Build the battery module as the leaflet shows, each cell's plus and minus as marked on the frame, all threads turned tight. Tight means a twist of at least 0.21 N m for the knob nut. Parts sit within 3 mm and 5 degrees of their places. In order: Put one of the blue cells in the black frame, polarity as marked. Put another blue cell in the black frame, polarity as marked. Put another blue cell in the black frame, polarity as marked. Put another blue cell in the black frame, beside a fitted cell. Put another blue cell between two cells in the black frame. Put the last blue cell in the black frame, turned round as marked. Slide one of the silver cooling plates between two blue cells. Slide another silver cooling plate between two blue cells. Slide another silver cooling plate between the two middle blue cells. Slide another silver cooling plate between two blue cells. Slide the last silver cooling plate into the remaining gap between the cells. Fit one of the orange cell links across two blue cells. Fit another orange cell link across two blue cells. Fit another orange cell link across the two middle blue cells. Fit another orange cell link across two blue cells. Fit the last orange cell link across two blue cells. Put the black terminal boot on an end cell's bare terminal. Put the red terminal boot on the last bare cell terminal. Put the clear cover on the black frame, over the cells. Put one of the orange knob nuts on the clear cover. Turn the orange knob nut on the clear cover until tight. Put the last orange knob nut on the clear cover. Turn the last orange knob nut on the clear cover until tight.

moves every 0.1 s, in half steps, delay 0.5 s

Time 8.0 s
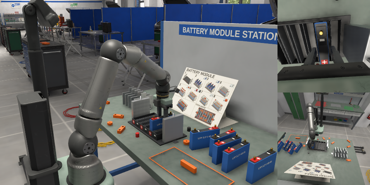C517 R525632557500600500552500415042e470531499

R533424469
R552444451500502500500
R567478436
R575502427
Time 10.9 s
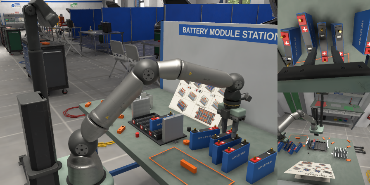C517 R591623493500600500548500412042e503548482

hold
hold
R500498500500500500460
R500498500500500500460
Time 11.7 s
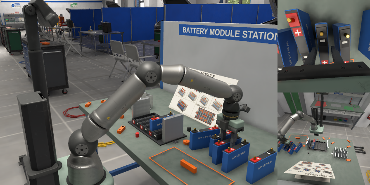C517 R591634494500600500548500412042e505550482

R500454500
R499422502
R495398504
R488390511
R479396520
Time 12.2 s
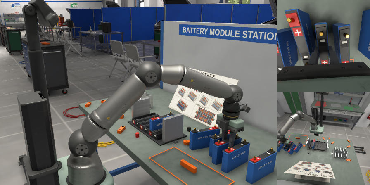C517 R591634494499600500548500412027e505550482

R469406535
R456418548
R445434562
R436452568
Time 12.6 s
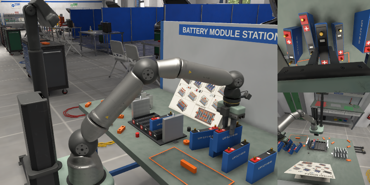C517 R590617494499600500548500412027e502547482

R432468573500498500500
R431480574
R430488576
R427490577500498500500
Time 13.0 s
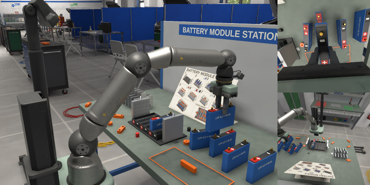C517 R582598503500600500548500412027e495542484

R427492577
R427492577
R428492575
R428492575502498501500
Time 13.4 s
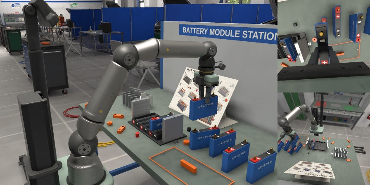C517 R567592519500600500549500413027e483535488

R429492578
R429494578500498500500
R427498577
R428506575500498500500
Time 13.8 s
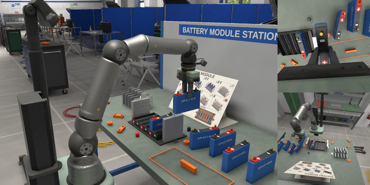C517 R550592537500600499550499413027e473531491

R433522571
R438538567
R448558557
R456572545
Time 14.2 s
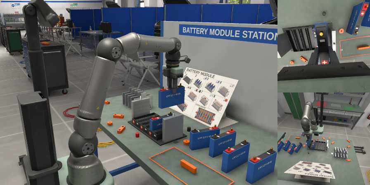C517 R534591554500600500551500414027e467529494

R471578529
R484574516
R494556506
R498536499500498500500
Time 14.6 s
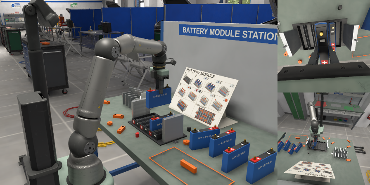C517 R520599570500600500551500414027e464529498

R499514497
hold
hold
hold
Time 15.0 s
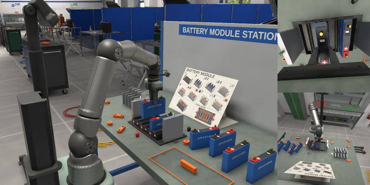C517 R514617576500600500551500414027e466531503

hold
R500504500
R501514498
R501518498
R500518500
R500524500
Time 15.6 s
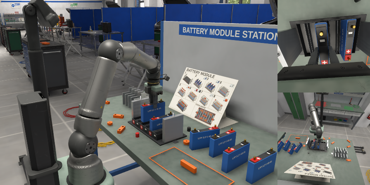C517 R514620576500600500552500415027e467532504

R500530500
R500528500
R498520499
R498508499
